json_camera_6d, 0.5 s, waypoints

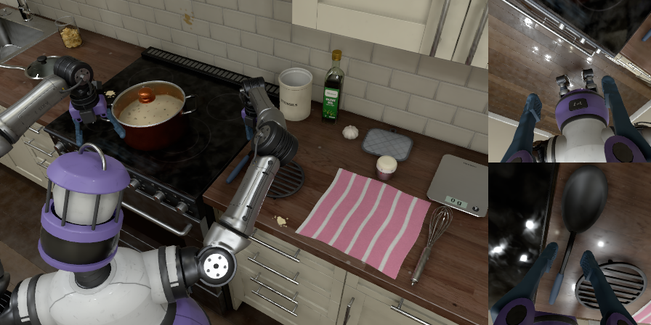R 46 -87 1485, 7 70 71, 85 33 -41, 40. L -395 -72 1168, 7 69 72, 97 -21 10, 100. Camera 1056, -7 -69 -72
{"right": {"position": [0.046, -0.087, 1.485], "rotation": [0.524, -0.631, 0.571, 0.849, 0.332, -0.411], "gripper": 0.040}, "left": {"position": [-0.395, -0.072, 1.168], "rotation": [-0.217, -0.691, 0.689, 0.973, -0.205, 0.101], "gripper": 0.100}}

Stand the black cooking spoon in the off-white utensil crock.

{"right": {"position": [0.049, -0.064, 1.511], "rotation": [0.522, -0.637, 0.567, 0.850, 0.333, -0.409], "gripper": 0.040}, "left": {"position": [-0.395, -0.071, 1.167], "rotation": [-0.217, -0.691, 0.690, 0.973, -0.205, 0.101], "gripper": 0.100}}
